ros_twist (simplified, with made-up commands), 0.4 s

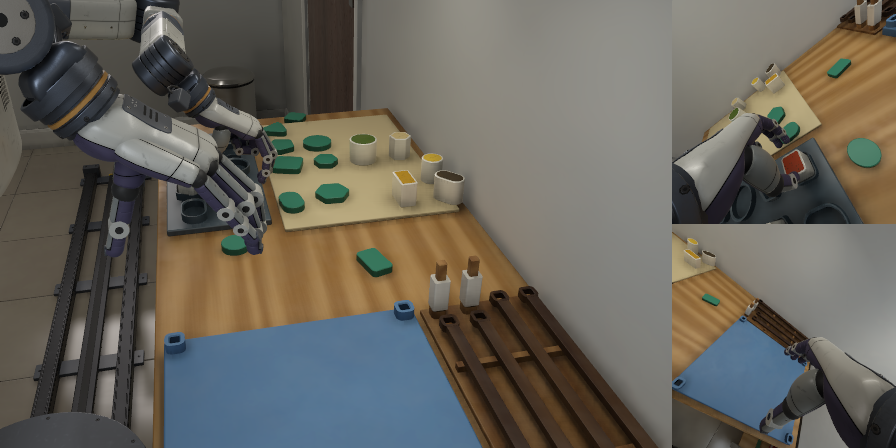R 371 -414 273, 0 0 -100, 100 0 0, 96, tips 15 -12 123, 21 106 124, 4 106 125, -13 107 122, -28 104 102. L 459 92 75, 2 -4 -100, -100 -1 -2, 46, tips 15 -16 124, 23 -76 125, 6 -77 125, -10 -41 64, -22 -39 58. Base. Camera 397 -931 582, 18 84 -51, 98 -21 -1

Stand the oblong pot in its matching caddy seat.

right_twist: {linear: {x: 0.000, y: 0.000, z: 0.000}, angular: {x: 0.00, y: 0.00, z: 0.00}}
right_gripper: {position: 0.096}
right_thumb: {thumb_x: 0.000, thumb_y: 0.000, thumb_z: 0.000}
right_index: {index_x: 0.000, index_y: 0.000, index_z: 0.000}
right_middle: {middle_x: 0.000, middle_y: 0.000, middle_z: 0.000}
right_ring: {ring_x: 0.000, ring_y: 0.000, ring_z: 0.000}
right_little: {little_x: 0.000, little_y: 0.000, little_z: 0.000}
left_twist: {linear: {x: 0.207, y: -0.018, z: 0.025}, angular: {x: 0.03, y: 0.01, z: 0.02}}
left_gripper: {position: 0.046}
left_thumb: {thumb_x: 0.000, thumb_y: 0.000, thumb_z: 0.000}
left_index: {index_x: 0.000, index_y: 0.000, index_z: 0.000}
left_middle: {middle_x: 0.000, middle_y: 0.000, middle_z: 0.000}
left_ring: {ring_x: 0.000, ring_y: 0.003, ring_z: 0.002}
left_little: {little_x: 0.000, little_y: 0.000, little_z: 0.000}
cmd_vel: {linear: {x: 0.000, y: 0.000}, angular: {z: 0.000}}
